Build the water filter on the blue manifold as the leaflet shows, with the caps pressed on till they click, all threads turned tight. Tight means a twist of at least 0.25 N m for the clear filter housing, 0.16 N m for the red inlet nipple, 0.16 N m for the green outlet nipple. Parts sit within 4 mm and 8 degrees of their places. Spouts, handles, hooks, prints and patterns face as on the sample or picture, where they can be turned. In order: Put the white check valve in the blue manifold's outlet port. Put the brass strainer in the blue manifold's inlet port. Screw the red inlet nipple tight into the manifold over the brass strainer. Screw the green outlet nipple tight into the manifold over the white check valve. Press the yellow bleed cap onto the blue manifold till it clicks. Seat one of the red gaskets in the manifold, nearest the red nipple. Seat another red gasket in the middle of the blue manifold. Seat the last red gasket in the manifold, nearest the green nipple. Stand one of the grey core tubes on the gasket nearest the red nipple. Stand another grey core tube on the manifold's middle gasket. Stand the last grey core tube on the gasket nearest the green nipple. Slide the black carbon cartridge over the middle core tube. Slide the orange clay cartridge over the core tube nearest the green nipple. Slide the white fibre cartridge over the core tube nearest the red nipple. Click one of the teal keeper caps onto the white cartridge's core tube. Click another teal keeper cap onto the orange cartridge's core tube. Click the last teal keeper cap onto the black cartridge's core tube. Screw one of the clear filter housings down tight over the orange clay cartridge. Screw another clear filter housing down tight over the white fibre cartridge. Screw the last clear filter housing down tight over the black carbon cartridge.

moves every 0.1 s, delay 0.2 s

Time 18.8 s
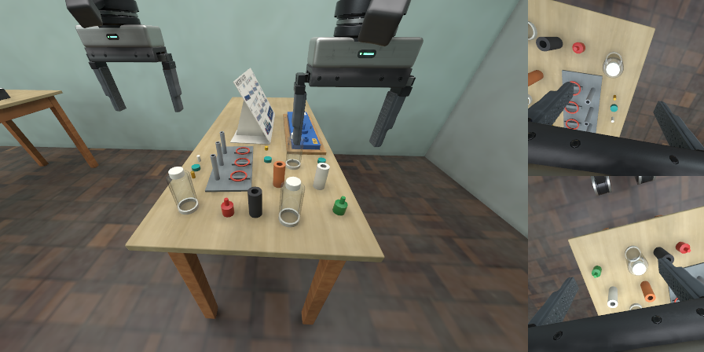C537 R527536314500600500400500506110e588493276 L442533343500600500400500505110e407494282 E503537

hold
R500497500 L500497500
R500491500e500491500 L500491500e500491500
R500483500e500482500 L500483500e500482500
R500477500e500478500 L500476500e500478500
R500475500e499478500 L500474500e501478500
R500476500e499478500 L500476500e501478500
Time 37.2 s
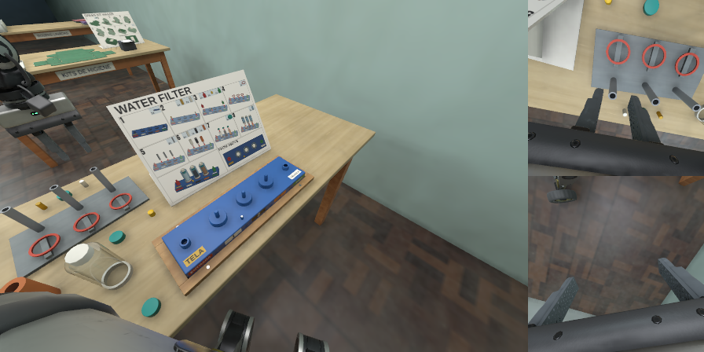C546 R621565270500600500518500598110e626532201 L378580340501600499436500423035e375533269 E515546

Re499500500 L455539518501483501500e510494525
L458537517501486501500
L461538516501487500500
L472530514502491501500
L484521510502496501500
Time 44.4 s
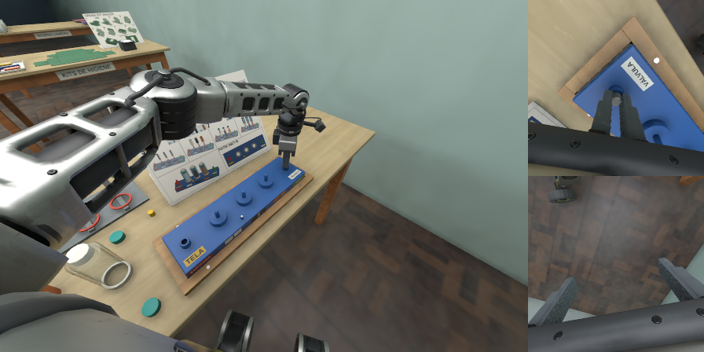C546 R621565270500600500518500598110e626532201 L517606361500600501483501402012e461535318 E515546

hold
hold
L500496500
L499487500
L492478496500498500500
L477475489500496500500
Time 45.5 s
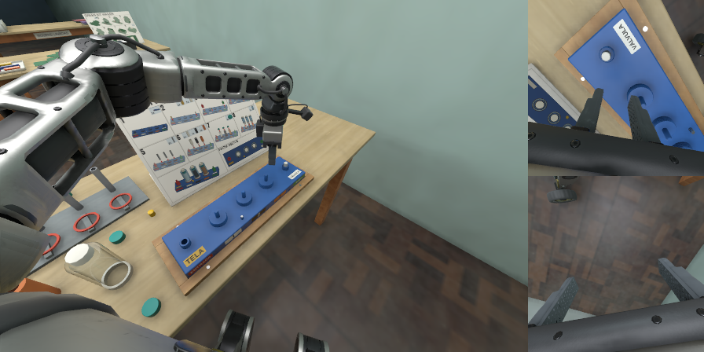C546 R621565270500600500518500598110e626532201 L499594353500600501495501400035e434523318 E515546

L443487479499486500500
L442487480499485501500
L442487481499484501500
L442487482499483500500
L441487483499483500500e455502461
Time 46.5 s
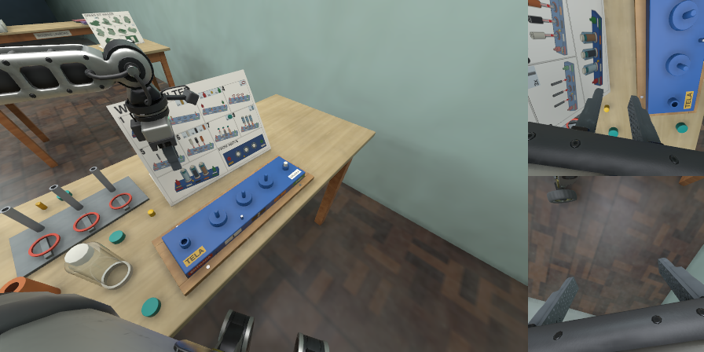C546 R621565270500600500518500598110e626532201 L440580334500600501548501412035e385523287 E515546

L438494491499481501500
L438497492499481501500
L438499493500482501500
L438502494500483501500
L438507495499483500500e497514480
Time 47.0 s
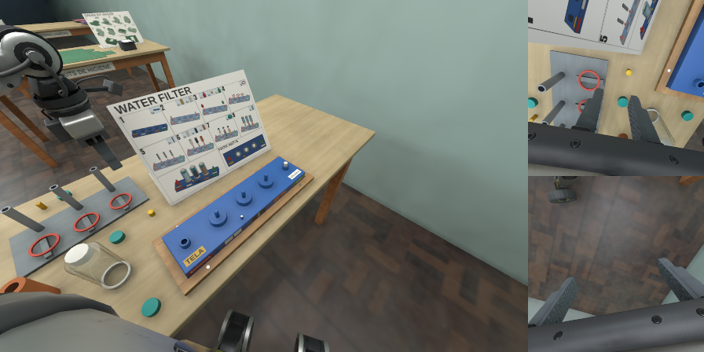C546 R621565270500600500518500598110e626532201 L405575328500600500577500436035e373536263 E515546

L438512497499483500500e498511485
L440518498500484501500e499508490
L441521499500485501500e500505494
L441522500500486501500
L443525501500487501500
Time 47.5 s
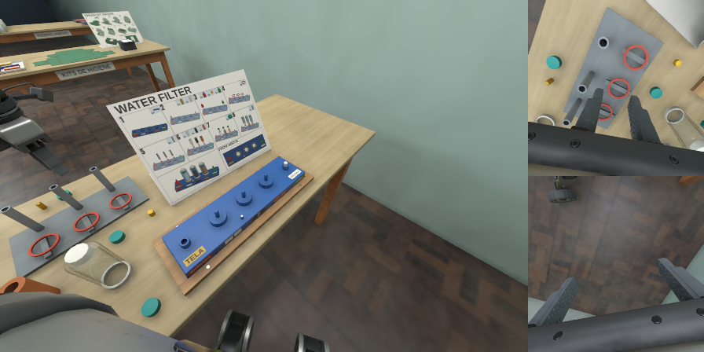C546 R621565270500600500518500598110e626532201 L372581326501600500593499463035e372541256 E515546

L446530502500488501500
L450535504500489501500
L456537504500491501500
L464533503500493501500
L474526502500495501500
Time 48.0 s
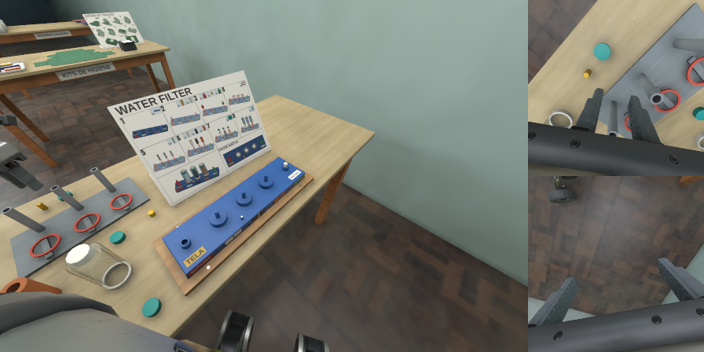C546 R621566270500600500518500598110e626532201 L344598327501600499599499485035e373537264 E515546

L484518502501497502500
L493509502
hold
hold
L500507500e502503502
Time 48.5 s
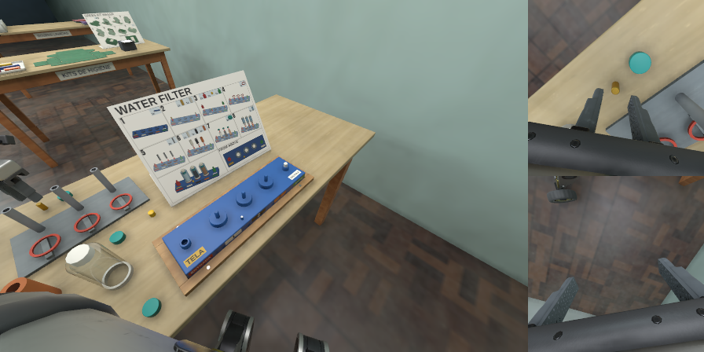C546 R621566270500600500518500598110e626532201 L334608328500600500600500491035e376534272 E515546

L500515500e503505505
L500518500e503506507
Re500500501 L500516500e503506507
L500510499
L500504500
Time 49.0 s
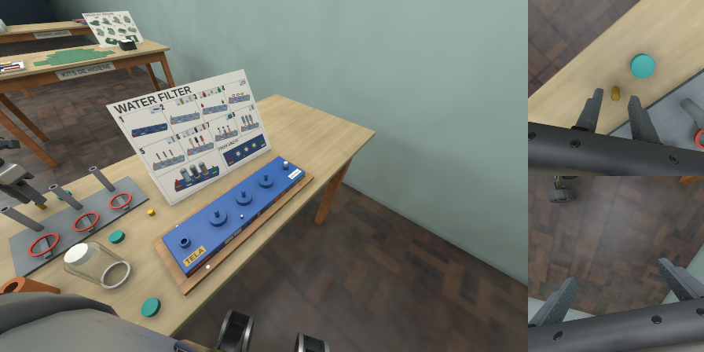C546 R621565270500600500518500598110e626532201 L334613328500600500600500491035e377535275 E515546

hold
L500500500
L500500499500500500475
hold
hold
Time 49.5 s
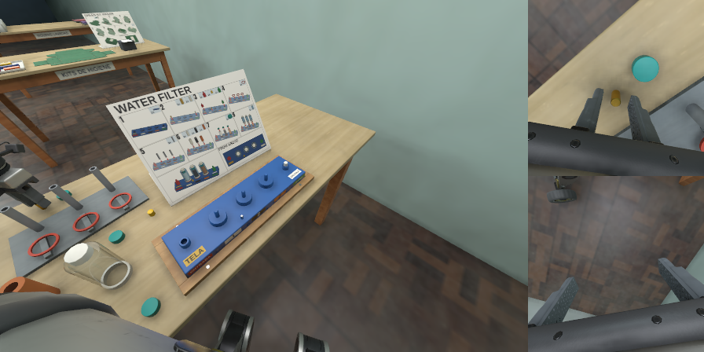C546 R621565270500600500518500598110e626532201 L334615328500600500600500491035e377536275 E515546

hold
L500498500
L502490501500500500497
L507479501
L517468501500501499500
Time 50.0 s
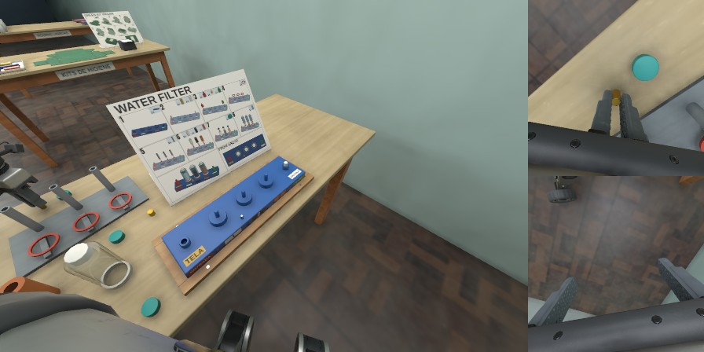C546 R621565270500600500518500598110e626532201 L334613328500600500600500491012e377535274 E515546

L527459501500502499500
L534453502499503500500
L539452502499504500500
L547460502500504500500
L554470502500504500500
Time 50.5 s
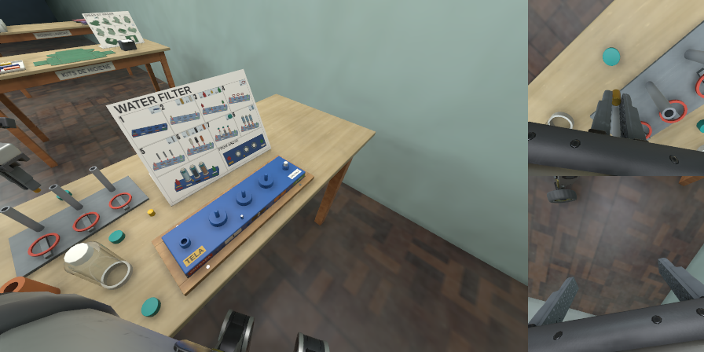C546 R621565270500600500518500598110e626532201 L349591329500600500599500487012e373536260 E515546

L559477503499504500500
L562482504499505499500
L563484504499505499500
L564485503499505499500
L565490503499506499500
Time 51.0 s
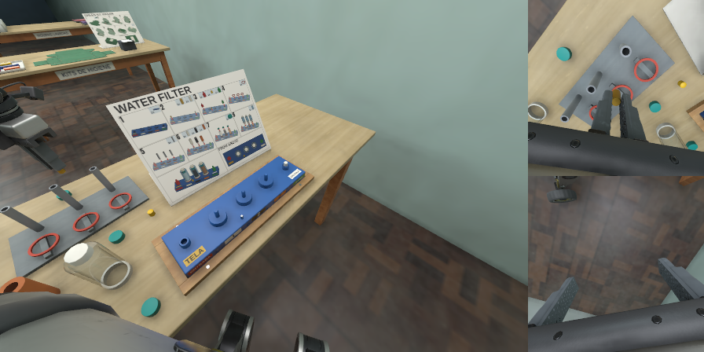C546 R621565270500600500518500598110e626532201 L380577330499600501598501479012e372536260 E515546

L565496503499506499500
L565499503499506499500
L565500503499506499500
L565503503499505499500e514488533
L564505504500505499500e518486536
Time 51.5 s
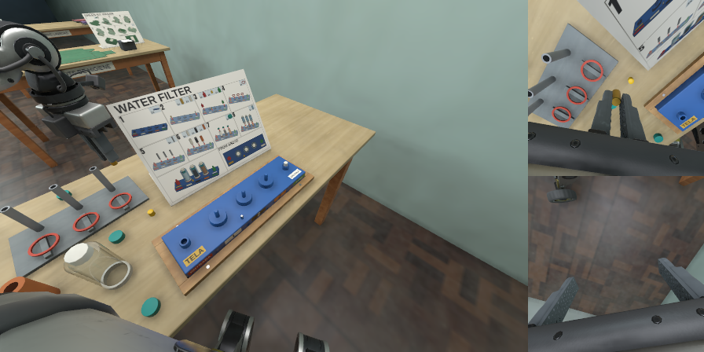C546 R621565270500600500518500598110e626532201 L415574332499600500595501469012e376531273 E515546

L563508504500506499500e522487538
L562513503500505499500e526491539
L562515503500505499500e530492539
L562515503500505499500
L562515504500505499500
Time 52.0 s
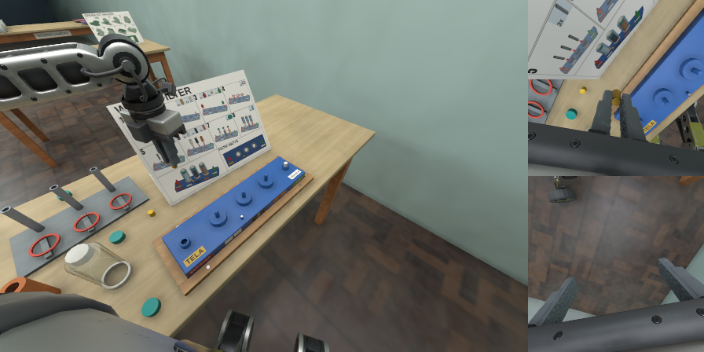C546 R621566270500600500518500598110e626532201 L449580334499600500591501460012e390526294 E515546

L562515504500504499500
L561515504500504500500
L561515503500504500500e553501529
L559514503500503499500e552502523
L553513503500502499500e548504517
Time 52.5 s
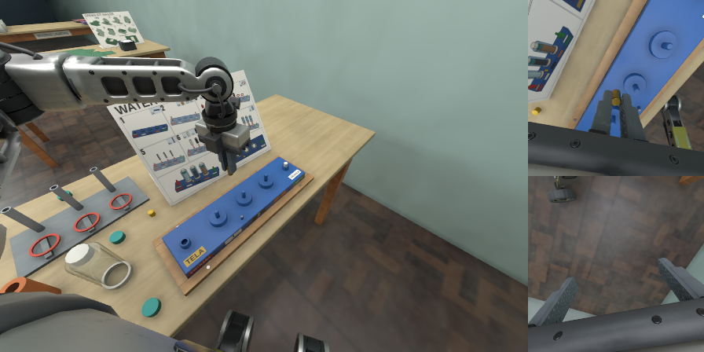C546 R621566270500600500518500598110e626532201 L483588335499600499588500452012e416526313 E515546

L540510503
L527507502501501500500
L514503501
hold
L500500501500500499500
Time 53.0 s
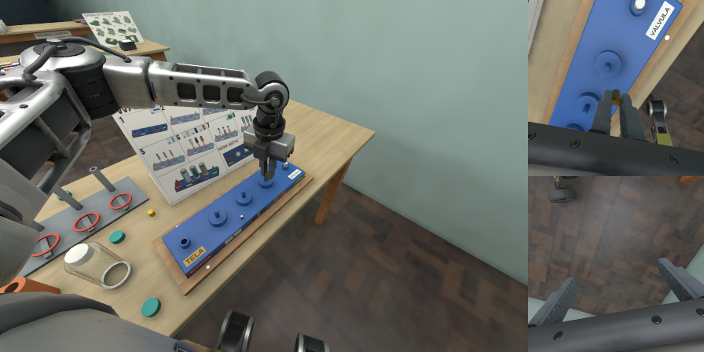C546 R621565270500600500518500598110e626532201 L503593336499600500587500450012e434527318 E515546

hold
B499500501
B494500509
B485500523
R499499500 L498499500 B474499539
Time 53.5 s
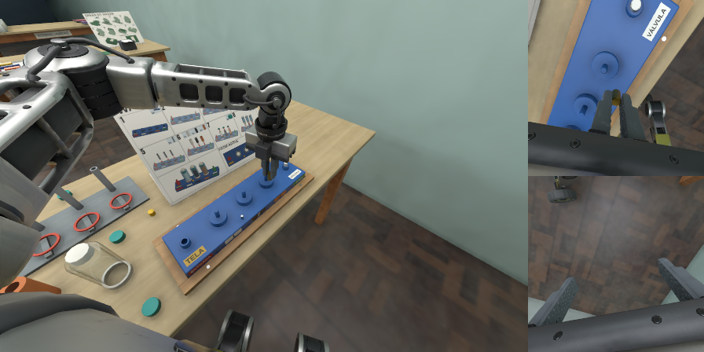C546 R621565270500600500518500598110e626532201 L503593336500600500587500450012e433527318 E515546

B465498552
L498499499 B459498562
R500500500 B455498567
B454497568
B457497565
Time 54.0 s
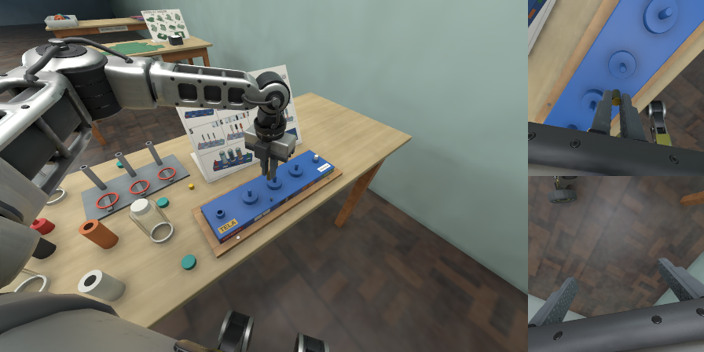C546 R621565270500600500518500598110e626532201 L502593336500600500587500450012e433527318 E515546

B463497558
B470498546
B479499532
L501500500 B490500516
R501501500 L502501501 B499500509
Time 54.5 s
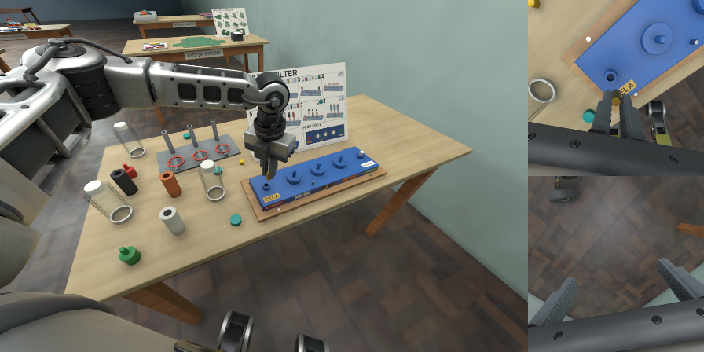C546 R621565271500600500518500598110e626532201 L502593336500600500587500450012e435527320 E515546

R501501500 B502500513
B501500518
B499500513
hold
hold
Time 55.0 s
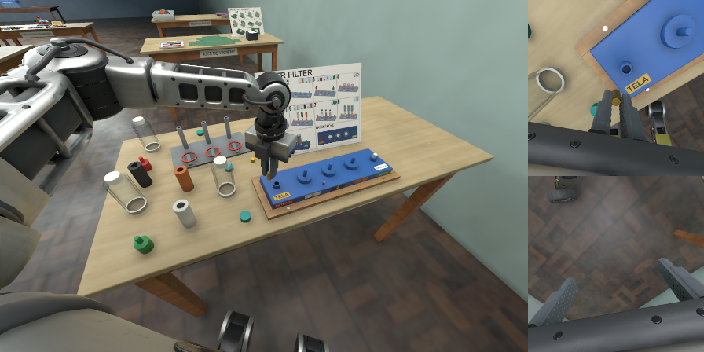C546 R621565270500600500518500598110e626532201 L503593336500600500587500450012e434527318 E515546

hold
L500500500
hold
hold
L508504506
L516509511
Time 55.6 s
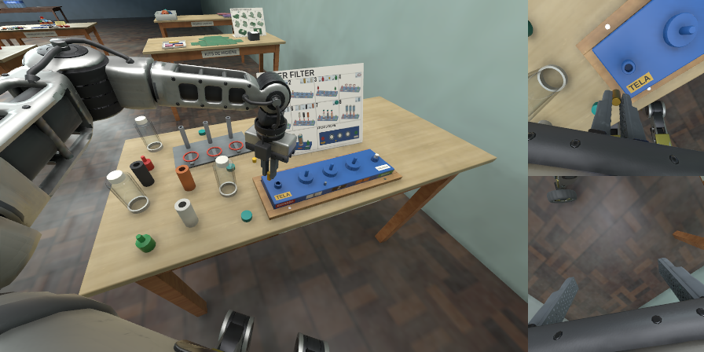C546 R621565270500600500518500598110e626532201 L503593336500600500587500450012e433527318 E515546

L517514512
L513516510
L508511505
L503503502501500500500
hold
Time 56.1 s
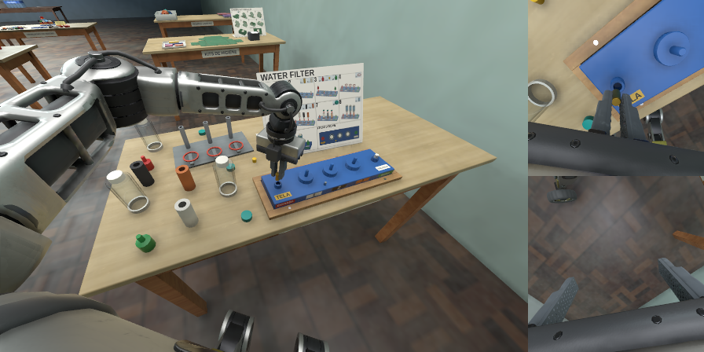C546 R621565270500600500518500598110e626532201 L509599341500600499587500450012e441531319 E515546

hold
L500504500
L500509499
L500511499
L500511500
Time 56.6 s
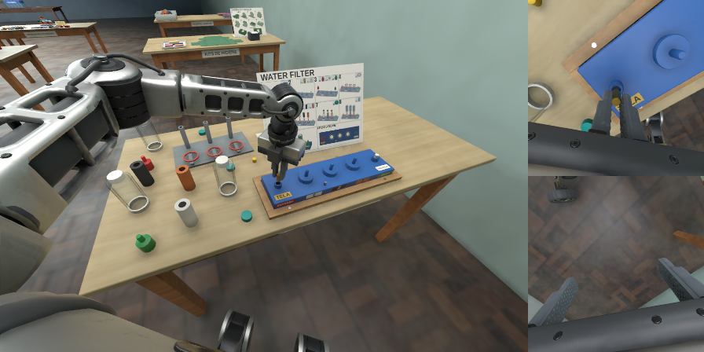C546 R621565270500600500518500598110e626532201 L510601341500600500587500450012e442532319 E515546

L500511500
L499510500
L499506500
L500502500
hold
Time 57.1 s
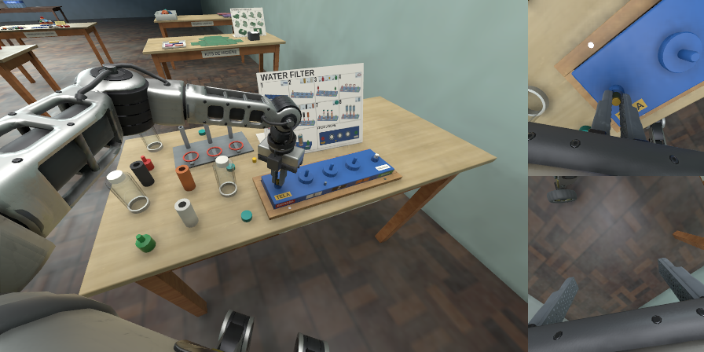C546 R621565270500600500518500598110e626532201 L510606341500600500587500450012e443534319 E515546

hold
L500500500500500500540
hold
hold
hold
L499494501
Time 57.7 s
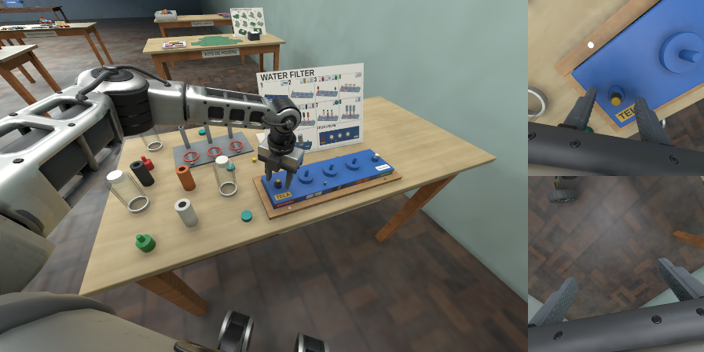C546 R621565270500600500518500598110e626532201 L510606341500600500587500450052e443535319 E515546

L498485502500499500500
L490477508500496500500
L475476518499492500500
L462478527499488500500
L453482531500484500500
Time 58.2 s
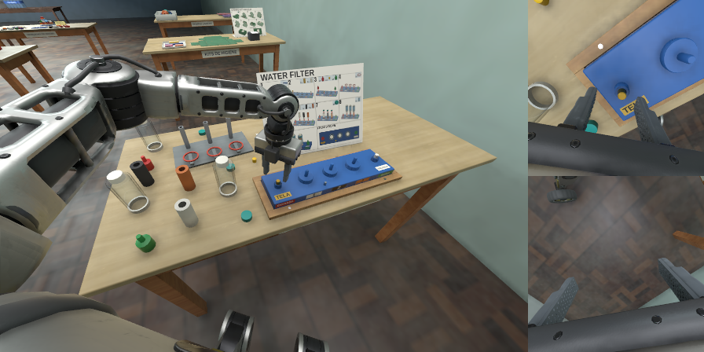C546 R621565270500600500518500598110e626532201 L504598345500600500590500455052e438531319 E515546

L448487532500480500500
L445493530500478500500
L444497528500477500500
L443501526500476500500
L441504522500474500500e475499490
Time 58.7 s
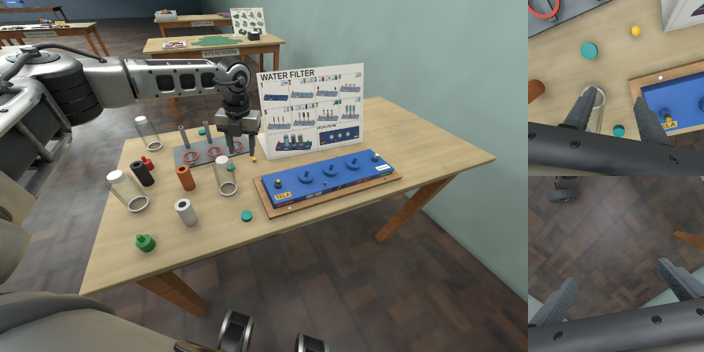C546 R621565270500600500518500598110e626532201 L476592362500600500600500491052e421529315 E515546

L440505519500474501500
L439504516500474501500
L439505513500474500500
L438505510500475500500
L438505507500476501500
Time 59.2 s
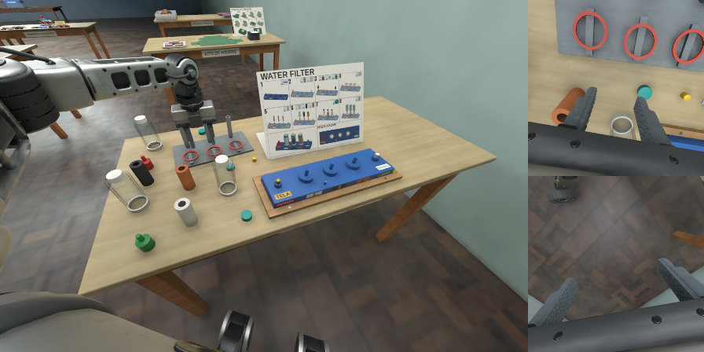C546 R621565270500600500518500598110e626532201 L443593372501600500592500540052e408529309 E515546

L437504504500477501500
L437504501501478500500
L439505498501481500500
L443506496500484501500
L453507495500489501500
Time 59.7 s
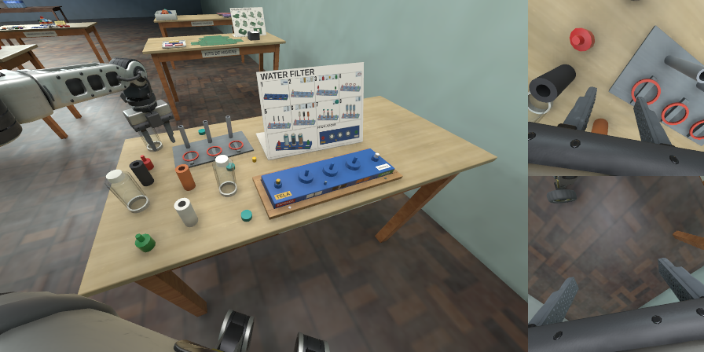C546 R621565270500600500518500598110e626532201 L409596373501600500567499574052e398532303 E515546

L467509496500493500500
L481508498500496500500
hold
hold
L500500500
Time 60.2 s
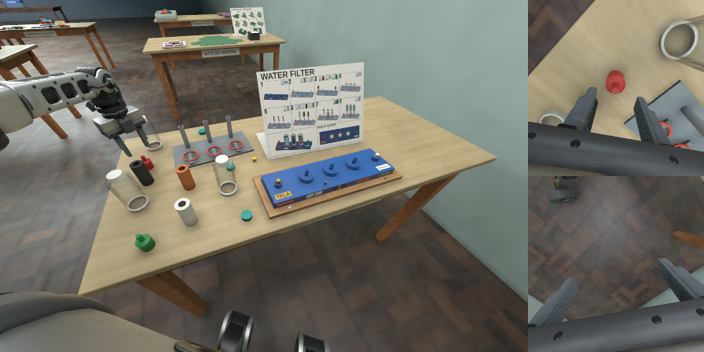C546 R621565270500600500518500598110e626532201 L393599372501600500557500582052e396534300 E515546

hold
L500505499
L501513499
L501521499
L501528500
L500529500e507508506
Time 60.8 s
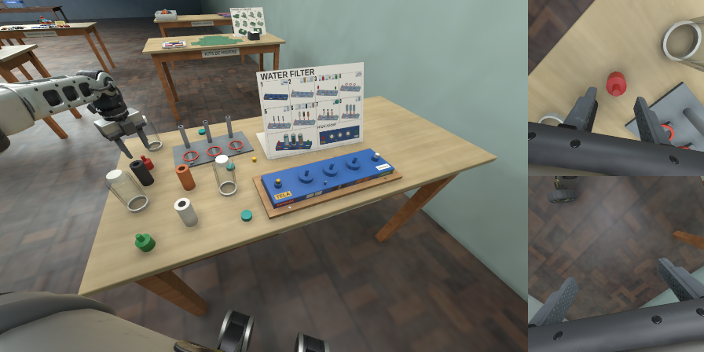C546 R621565270500600500518500598110e626532201 L393602372500600500557500582052e396535301 E515546

L500524500e507506506
L500516500e504506503
Le501505501
hold
hold
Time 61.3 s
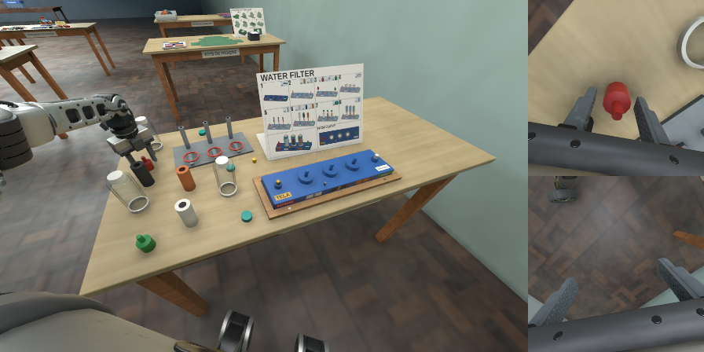C546 R621565270500600500518500598110e626532201 L393616371500600500557500582052e399540303 E515546

L500500500
L500500500500500500474
hold
hold
hold
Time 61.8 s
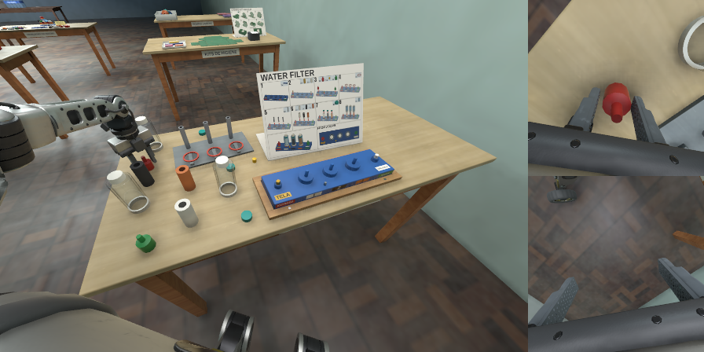C546 R621565270500600500518500598110e626532201 L394616371500600500557500582034e399541302 E515546

L502495501
L505485501
L518480503500499500490
L536482506500497500500
L552487508500496500500
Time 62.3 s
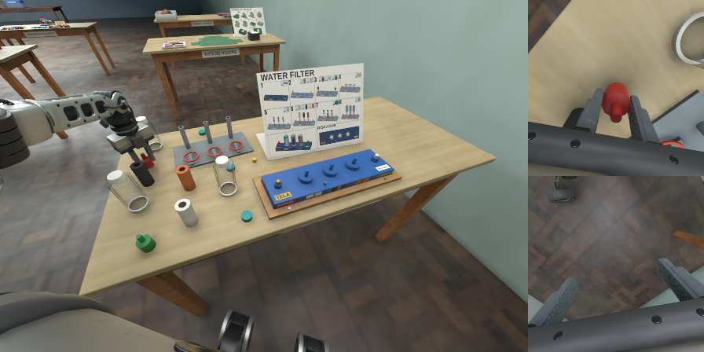C546 R621565270500600500518500598110e626532201 L397611372500600500557500582034e398538302 E515546

L560490509500495500500
L563492508500494500500
L564493507500494500500
L564493504500493500500
L564492502500493499500
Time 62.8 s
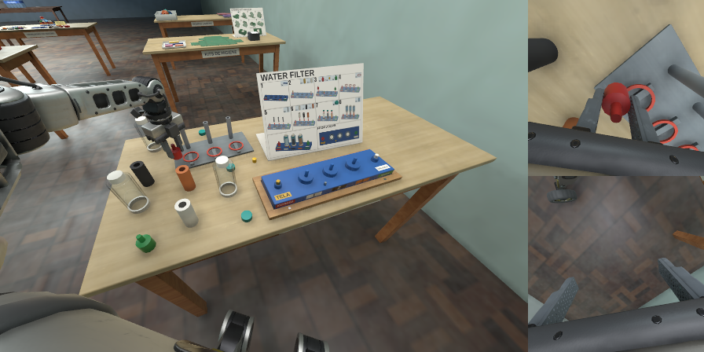C546 R621565270500600500518500598110e626532201 L429605376500600500548500587033e407535309 E515546

L564492499500493499500e529494515
L564493495500492500500e531493513
L563493489500492500500e529494511
L561493484500493500500
L559492479500493499500
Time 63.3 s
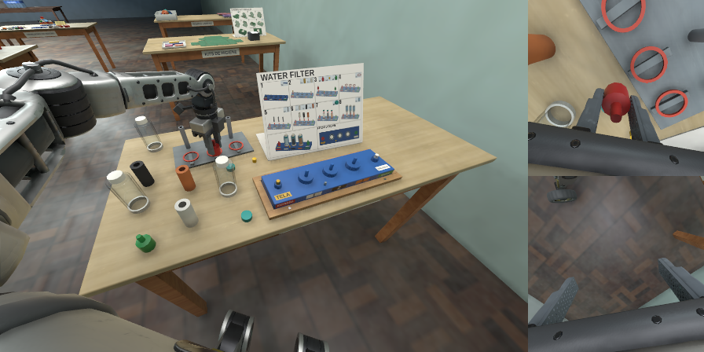C546 R621565270500600500518500598110e626532201 L464601374500600500536500593033e423532316 E515546

L558492474500492499500
L555493468500493500500
L551493463499494500500
L546493459499494500500
L540494457500495500500
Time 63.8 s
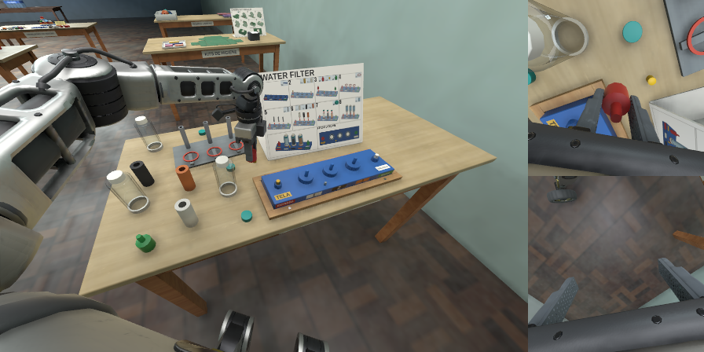C546 R621565270500600500518500598110e626532201 L492598361500600501525499597033e433530318 E515546

L532498463500497500500
L522503473499498499500
L512505484
L505503493500499500500
hold
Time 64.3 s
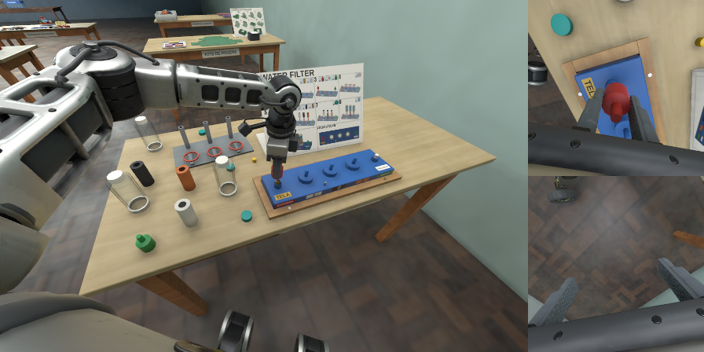C546 R621565270500600500518500598110e626532201 L509597341500600500518500598033e442528319 E515546

hold
hold
hold
L500505500
L500510500499500500500e502501500
L500513500
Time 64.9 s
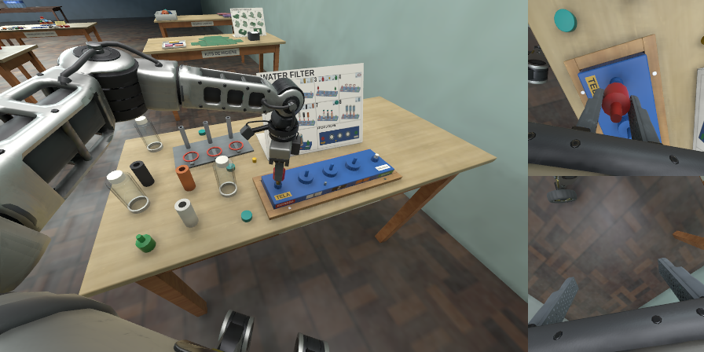C546 R621565270500600500518500598110e626532201 L510597341500600500517500599033e442528319 E515546

L500513501
L500514500
L500512500
L500507500
hold
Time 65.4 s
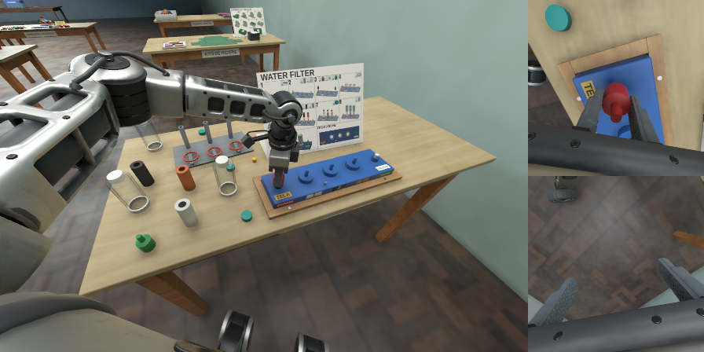C546 R621565270500600500518500598110e626532201 L510605341500600499517501599034e444531319 E515546

hold
L500502500500522500500
L500502500500544500500
L500502500500553499500
L500502500500554499500
L500502500500554500500
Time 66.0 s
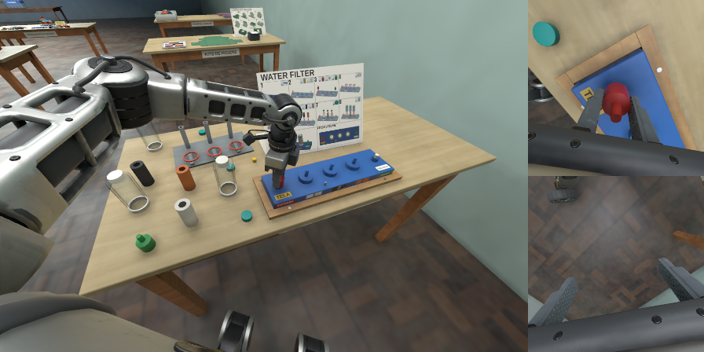C546 R621565270500600500518500598110e626532201 L510605341500600499555501583033e444532320 E515546

L500502500500554500500
L500502500500554499500
L500502500500554499500
L500502500500554499500
L500502500500554499500
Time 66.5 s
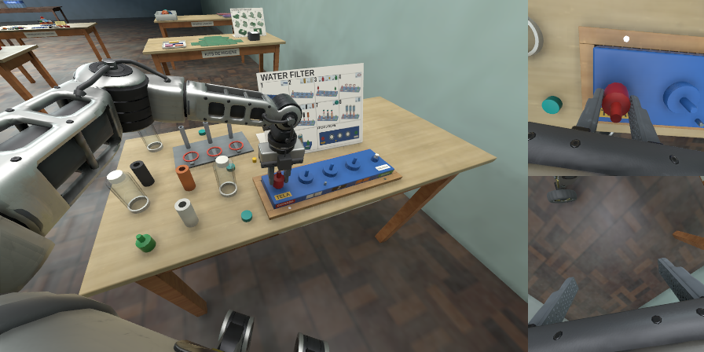C546 R621565270500600500518500598110e626532201 L510605341500600500600500498033e443533320 E515546

L500501500500554499500
L501501500499553499500e499499500
L501501500499553499500
L501501500499554499500
L501501500499554499500
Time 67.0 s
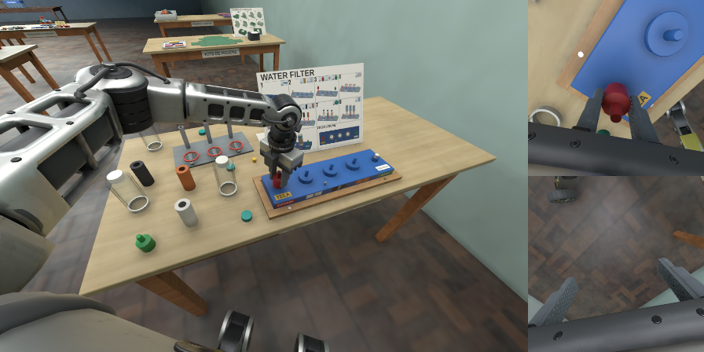C546 R621565270500600500518500598110e626532201 L510605341500600500561500421033e443533320 E515546

L501501500499553499500
L501501500499553500500
L501501500499554500500
L501501500499554500500
L501501500499554500500
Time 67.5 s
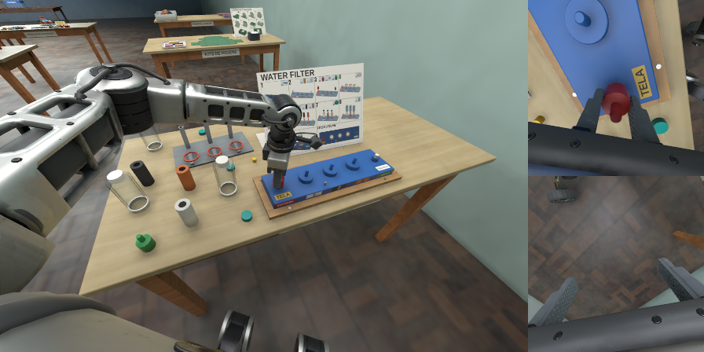C546 R621565270500600500518500598110e626532201 L510605341500600500457500410033e443535320 E515546

L500501499499553500500
L500501499499553500500e500498500
L500501499499554500500
L500501499499554500500
L500501499500553500500
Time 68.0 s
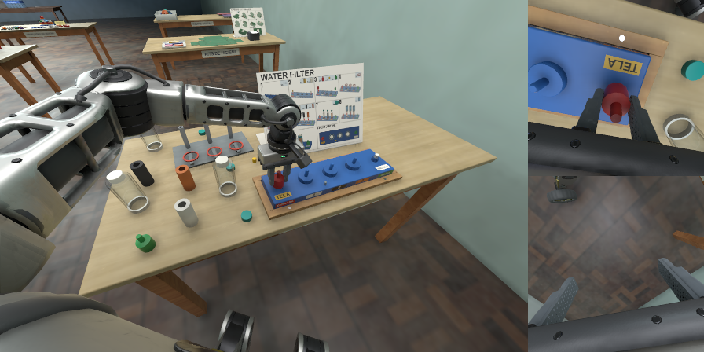C546 R621565270500600500518500598110e626532201 L510605341500600500401500487033e443534319 E515546

L500501499500553500500
L500500499499553500500
L500500500500549500500
L500500500500531500500
hold
